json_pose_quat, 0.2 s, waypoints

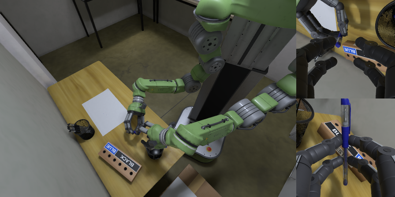R 502 -343 117, 90 33 -29, 44 -68 58, 4, tips 19 -10 146, 18 10 147, -18 9 146, -18 -11 147. L 511 -266 185, -1 -67 -75, 33 70 -63, 28, tips 19 21 147, 18 -22 147, -18 -21 147, -18 21 147. Base. Camera 694 -109 805, -48 -32 -82, -50 87 -4
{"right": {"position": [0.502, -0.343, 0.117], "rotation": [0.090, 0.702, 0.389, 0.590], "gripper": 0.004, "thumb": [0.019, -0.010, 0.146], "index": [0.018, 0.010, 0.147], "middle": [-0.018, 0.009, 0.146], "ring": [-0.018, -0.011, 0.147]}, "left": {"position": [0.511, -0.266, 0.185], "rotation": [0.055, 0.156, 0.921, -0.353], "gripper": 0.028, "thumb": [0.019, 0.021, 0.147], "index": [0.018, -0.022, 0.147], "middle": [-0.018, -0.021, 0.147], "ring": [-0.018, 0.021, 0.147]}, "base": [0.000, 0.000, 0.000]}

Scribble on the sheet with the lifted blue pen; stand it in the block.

{"right": {"position": [0.533, -0.357, 0.124], "rotation": [0.043, 0.707, 0.336, 0.621], "gripper": 0.000, "thumb": [0.018, 0.005, 0.139], "index": [0.018, -0.014, 0.134], "middle": [-0.018, -0.012, 0.135], "ring": [-0.018, 0.009, 0.137]}, "left": {"position": [0.511, -0.237, 0.188], "rotation": [0.037, 0.108, 0.945, -0.307], "thumb": [0.019, 0.021, 0.146], "middle": [-0.018, -0.022, 0.147], "ring": [-0.018, 0.022, 0.147]}}
